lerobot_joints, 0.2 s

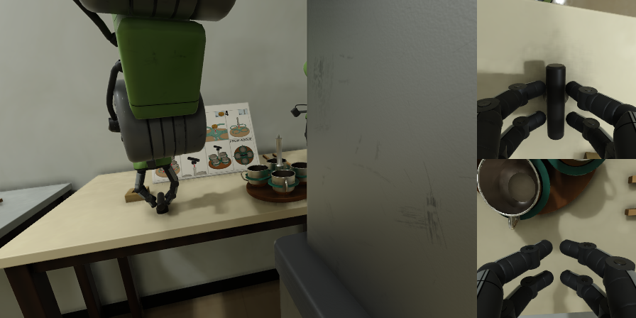R joints 4 -2 33 86 111 158 111, 481 -227 906, 0 0 -100, 100 -8 0, 7, tips 19 -11 147, 18 11 147, -18 11 147, -18 -12 147. L joints 13 -23 53 72 135 127 37, 428 280 839, 0 0 -100, -9 100 0, 19, tips 18 16 147, 18 -19 147, -18 -19 147, -18 19 147. Torso joints 761. Base. Camera -164 175 1080, 95 -19 -26, -22 -97 -8
{"right_j1.pos": 4.2, "right_j2.pos": -2.1, "right_j3.pos": 32.9, "right_j4.pos": 85.9, "right_j5.pos": 110.9, "right_j6.pos": 158.4, "right_j7.pos": 111.3, "right_grip.pos": 5, "right_thumb_x.pos": 18.9, "right_thumb_y.pos": -11.2, "right_thumb_z.pos": 146.5, "right_index_x.pos": 18.4, "right_index_y.pos": 11.4, "right_index_z.pos": 146.6, "right_middle_x.pos": -18.4, "right_middle_y.pos": 11.2, "right_middle_z.pos": 146.7, "right_ring_x.pos": -18.4, "right_ring_y.pos": -11.5, "right_ring_z.pos": 146.7, "left_j1.pos": 13.5, "left_j2.pos": -23.1, "left_j3.pos": 53.2, "left_j4.pos": 71.6, "left_j5.pos": 135.0, "left_j6.pos": 126.9, "left_j7.pos": 36.8, "left_grip.pos": 15, "left_thumb_x.pos": 18.4, "left_thumb_y.pos": 16.3, "left_thumb_z.pos": 147.0, "left_index_x.pos": 18.4, "left_index_y.pos": -18.8, "left_index_z.pos": 146.8, "left_middle_x.pos": -18.4, "left_middle_y.pos": -18.9, "left_middle_z.pos": 146.8, "left_ring_x.pos": -18.4, "left_ring_y.pos": 18.9, "left_ring_z.pos": 146.6, "t1.pos": 760.8, "forward.pos": 0.0, "left.pos": 0.0, "turn_left.pos": 0.0}

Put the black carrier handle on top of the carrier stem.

{"right_j1.pos": 4.2, "right_j2.pos": -2.1, "right_j3.pos": 32.9, "right_j4.pos": 85.9, "right_j5.pos": 110.9, "right_j6.pos": 158.4, "right_j7.pos": 111.3, "right_grip.pos": 5, "right_thumb_x.pos": 18.9, "right_thumb_y.pos": -11.5, "right_thumb_z.pos": 146.6, "right_index_x.pos": 18.4, "right_index_y.pos": 11.2, "right_index_z.pos": 147.0, "right_middle_x.pos": -18.4, "right_middle_y.pos": 11.5, "right_middle_z.pos": 146.9, "right_ring_x.pos": -18.4, "right_ring_y.pos": -11.9, "right_ring_z.pos": 147.0, "left_j1.pos": 13.5, "left_j2.pos": -23.1, "left_j3.pos": 53.2, "left_j4.pos": 71.6, "left_j5.pos": 135.0, "left_j6.pos": 126.9, "left_j7.pos": 36.8, "left_grip.pos": 1, "left_thumb_x.pos": 18.4, "left_thumb_y.pos": 10.3, "left_thumb_z.pos": 147.0, "left_index_x.pos": 18.4, "left_index_y.pos": -13.8, "left_index_z.pos": 146.8, "left_middle_x.pos": -18.4, "left_middle_y.pos": -13.9, "left_middle_z.pos": 146.8, "left_ring_x.pos": -18.4, "left_ring_y.pos": 13.8, "left_ring_z.pos": 146.6, "t1.pos": 760.8, "forward.pos": -0.1, "left.pos": 0.2, "turn_left.pos": 0.0}
